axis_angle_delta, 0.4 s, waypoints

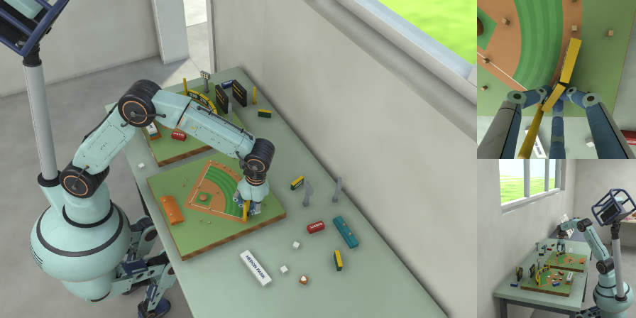R 330 -391 47, -6 9 -99, 70 -71 -10, 7, tips 0 -17 147, 7 6 144, -6 6 145. Base. Camera -184 -1012 1154, 41 54 -74, 79 -61 -1

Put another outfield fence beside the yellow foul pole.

position: 0.0 0.0 0.0; gripper: 1.5; thumb: 0.0 -0.5 0.0; index: 0.4 0.2 0.0; middle: -0.4 0.2 0.0
base: 0.0 0.0 0.0
